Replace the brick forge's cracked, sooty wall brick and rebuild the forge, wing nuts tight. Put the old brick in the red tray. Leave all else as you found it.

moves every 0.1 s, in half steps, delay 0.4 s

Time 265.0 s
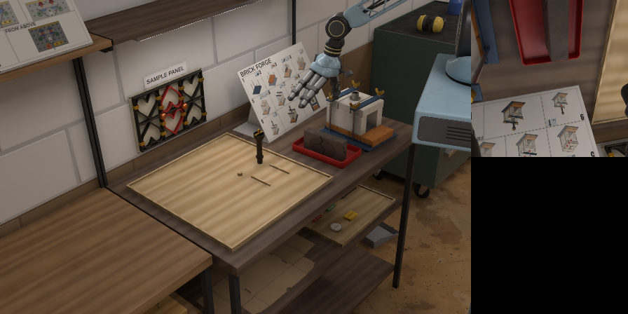C531 R562718706478598500425483436152t500403674i530624657m500591678r470625657e666588665

R495500515
Rt500499500
Rt500498499
hold
R501496502t500497499
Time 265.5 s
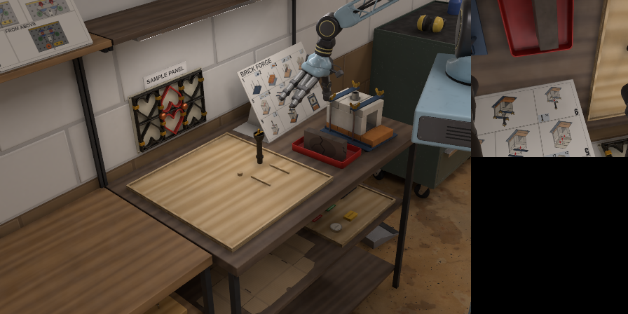C531 R555718708478598499425483436152t500411677i530624657m500591678r470625657e660590667

R501478502t500497499
R504462502t500496498e509478495
R521458516t500496498e521482493
R542466533e532492491
R561480555t500499500e542506490
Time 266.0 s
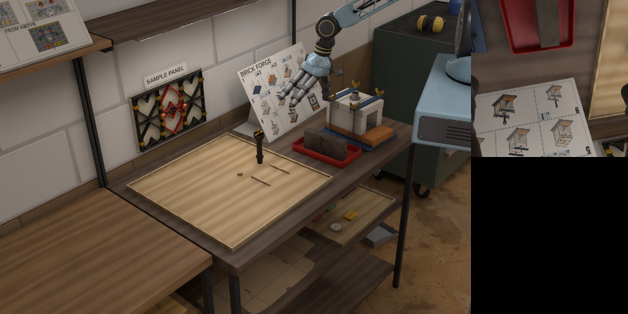C531 R555718709478598499425483436152t500411677i530624657m500591678r470625657e660590667

R573494564e542514490
R580500567e541522491
R578502564e536522491
R566512555e525528495
R548522544
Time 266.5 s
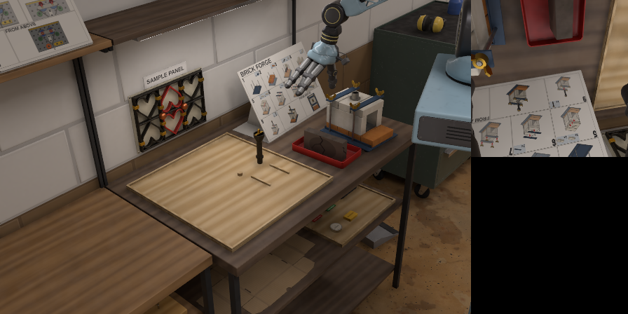C531 R563709716478598499425483436152t500407676i530624657m500591678r470625657e667587665

R525534523
R508536509
R498524513
R498508524
R502500529
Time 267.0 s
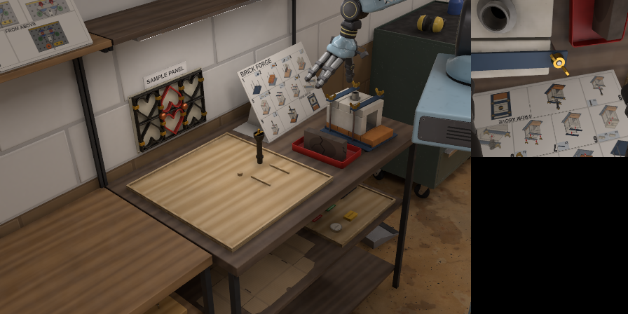C531 R582712732478597499426482436152t500407676i530624657m500591678r470625657e675594663

R509500527
R517500522e502510499
R523500517e511508496
R528498509t500497498e516504496
R529498502e518498495
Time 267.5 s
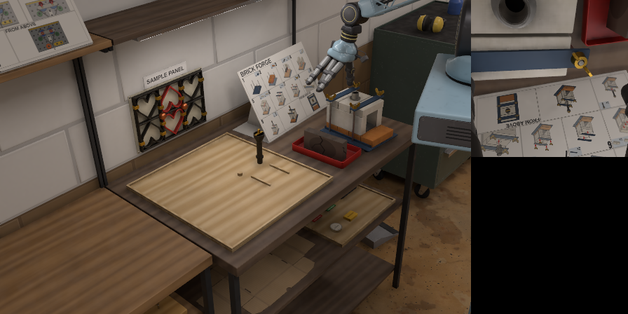C531 R583717738478598499425482436152t500408676i530624657m500591678r470625657e672599664

R530502492t500496498e525496491
R528500484t500495498e528490489
R523500475t500496498e526488490
R515500470e523490492
R505500469
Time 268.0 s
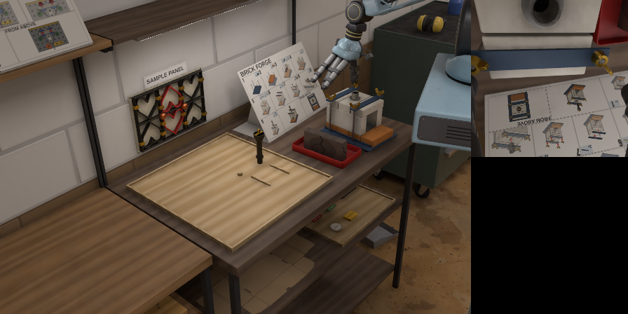C531 R588717741478597499426482435152t500410677i530624657m500591678r470625657e674601664

R497500470
R488500470t500502501
R482500473t500504502
R476500479t500505503
R469500486t500506503
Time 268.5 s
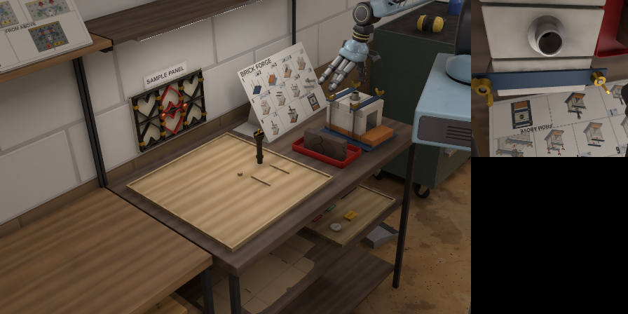C531 R593717736478598500426483435152t500404674i530624657m500591678r470625657e681598661

R465500499t500506503e478510510
R466500513t500506503
R474500524t500505502
R484500528t500504502
R493500532
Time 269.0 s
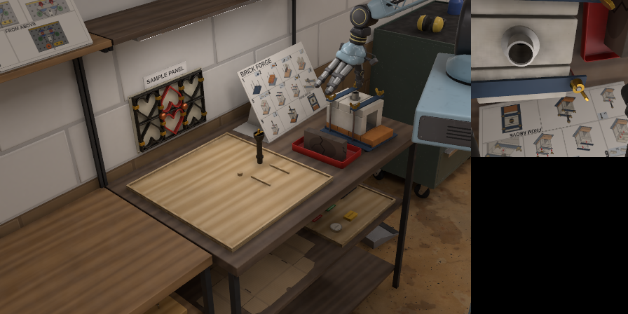C531 R589717730478598499425483436152t500404674i530624657m500591678r470625657e679595661

R499500531
R507500528t500498499
R515498526t500496498
R523498519t500495498e508510498
R526500513t500494497e515506494
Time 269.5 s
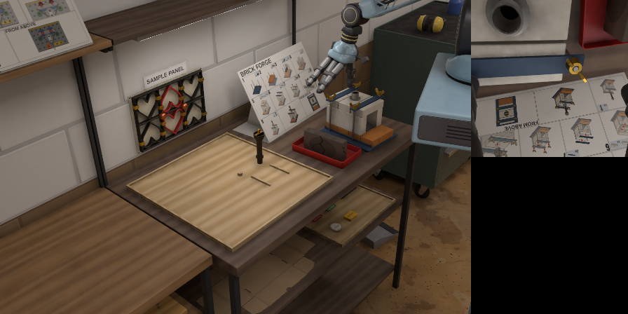C531 R582717736478598499425482436152t500412678i530624657m500591678r470625657e672599664

R530500504t500493497e519502494
R529500495t500493497
R529500486t500493497
R525500479t500494497
R517500474
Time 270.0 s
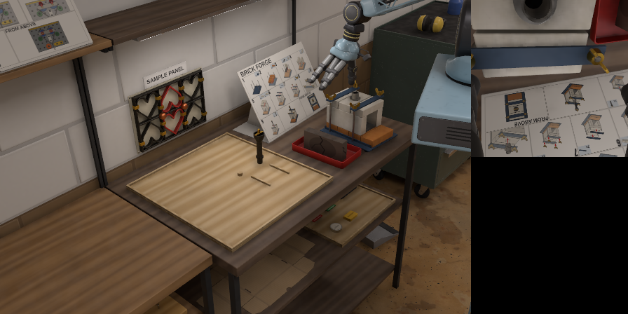C531 R586717741478597499425482436152t500412678i530624657m500591678r470625657e673601664

R510500469
R500500468t500501500
R494500469t500503501e510494497
R484500472t500505502
R477500476t500506503
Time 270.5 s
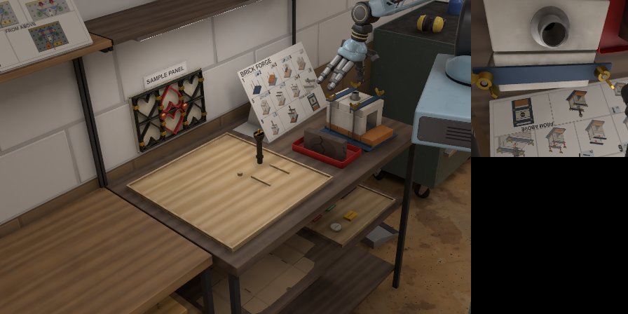C531 R593717738478598500426483435152t500403674i530624657m500591678r470625657e679599662

R469500483t500506503
R466500492t500506503
R467500507t500506503
R471500521t500506503
R479500528e479518507
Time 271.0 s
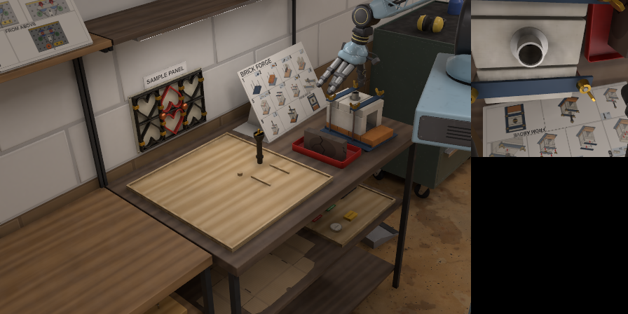C531 R590717730478598500425483436152t500403674i530624657m500591678r470625657e680595661

R488500532e482524508
R497500532
R505500529t500499500
R512500525t500497499
R519498521t500496498
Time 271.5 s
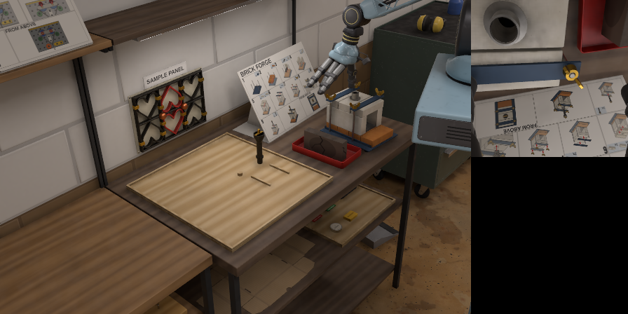C531 R583717733478598499425483436152t500410677i530624657m500591678r470625657e674597663

R524500514t500494498
R528500509t500493497
R531500498t500493497
R531500489t500494497
R526500481t500494497e530492488
